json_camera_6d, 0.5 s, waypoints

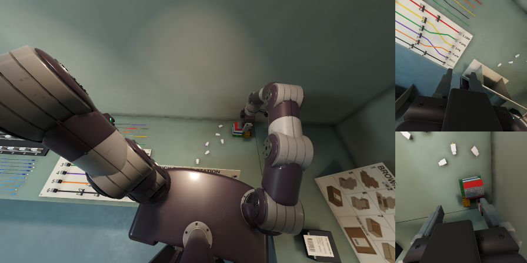R 292 -49 891, 1 50 87, 8 -87 49, 88. L -354 25 588, 0 50 87, 95 -26 15, 42. Base. Head 12 60. Camera 926, 0 -50 -87
{"right": {"position": [0.292, -0.049, 0.891], "rotation": [-0.996, -0.069, 0.048, 0.084, -0.865, 0.494], "gripper": 0.088}, "left": {"position": [-0.354, 0.025, 0.588], "rotation": [-0.302, -0.826, 0.476, 0.953, -0.262, 0.150], "gripper": 0.042}, "base": [0.000, 0.000, 0.000], "head": [0.208, 1.047]}

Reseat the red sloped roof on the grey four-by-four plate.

{"right": {"position": [0.344, -0.049, 0.884], "rotation": [-0.996, -0.069, 0.048, 0.084, -0.865, 0.495], "gripper": 0.088}, "left": {"position": [-0.354, 0.025, 0.588], "rotation": [-0.302, -0.826, 0.476, 0.953, -0.263, 0.149], "gripper": 0.042}, "base": [0.000, 0.000, 0.000], "head": [0.209, 1.047]}
